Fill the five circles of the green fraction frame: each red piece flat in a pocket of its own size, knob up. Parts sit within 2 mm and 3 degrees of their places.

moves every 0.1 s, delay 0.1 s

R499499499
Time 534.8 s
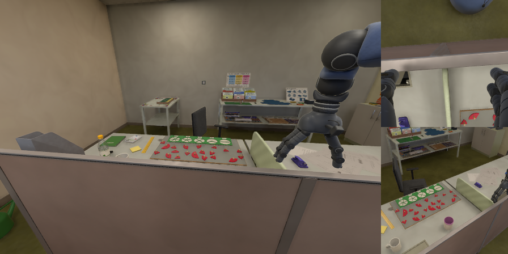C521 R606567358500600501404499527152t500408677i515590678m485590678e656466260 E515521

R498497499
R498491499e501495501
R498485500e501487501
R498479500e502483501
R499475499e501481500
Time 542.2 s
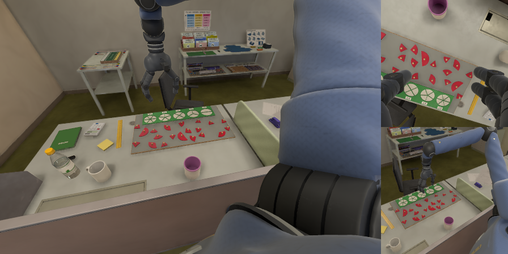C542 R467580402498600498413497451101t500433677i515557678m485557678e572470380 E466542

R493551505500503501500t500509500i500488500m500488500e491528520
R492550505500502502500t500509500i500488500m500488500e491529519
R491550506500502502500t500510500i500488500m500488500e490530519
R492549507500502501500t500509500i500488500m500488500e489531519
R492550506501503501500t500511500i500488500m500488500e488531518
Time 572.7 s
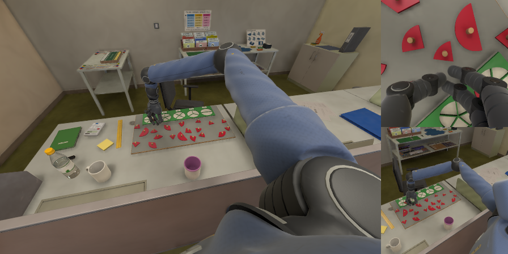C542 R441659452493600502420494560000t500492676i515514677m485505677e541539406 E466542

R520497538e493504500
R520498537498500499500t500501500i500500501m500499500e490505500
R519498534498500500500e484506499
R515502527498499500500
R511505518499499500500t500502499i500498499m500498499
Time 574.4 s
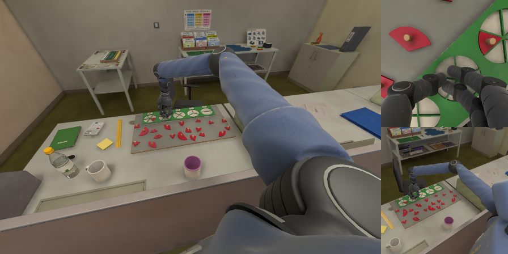C542 R453663474493600496419497559000t500492676i515514677m485506678e535542405 E466542

hold
R500493498m500499499
R500487497t500498500i500501501m500502500
R497483493t500492500i500503500m500508500
R493484485501500500500t500489501i500504501m500511501
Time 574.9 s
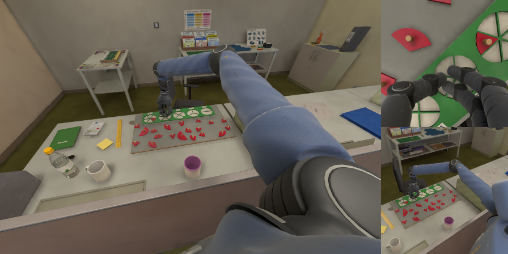C542 R452659473493600496419497559000t500490676i515515678m485508678e536540405 E466542

R485490474503501500500t500490501m500510501
R479496463503501500500m500506500e503497500
R476498457502500500500t500498500e500498500
R475498455502500500500i500501500e497501500
R476499457503501500500e495503500
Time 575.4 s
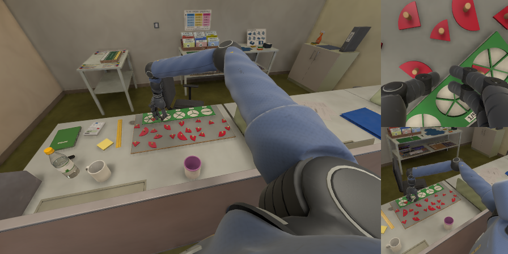C542 R441657454493600501420494559015t500481677i515518678m485518678e540537406 E466542

R479501462503501500500e493504500
R486504475e493505500
R492507487501500500500
R497504494
hold
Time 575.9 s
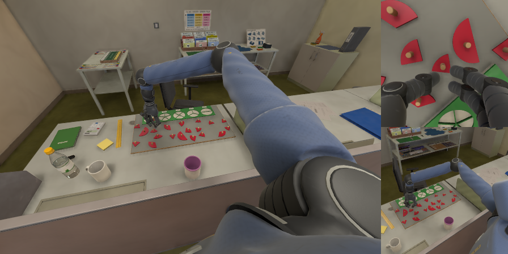C542 R434660442494600505420492560015t500481677i515518678m485518678e538538405 E466542

R500498499
hold
hold
R500501499500497500500
R500503498500494500500
R500507498500495500500
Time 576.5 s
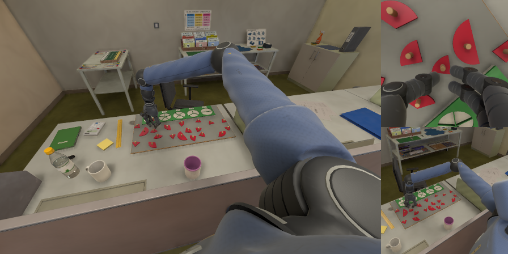C542 R434660442493600504419492557015t500481677i515518678m485518678e538539406 E466542

R499509498500496500500
R499510499
R500509499t500504500i500496500m500496500
R500506499t500505500i500495500
R500502499t500505500i500495500m500496500
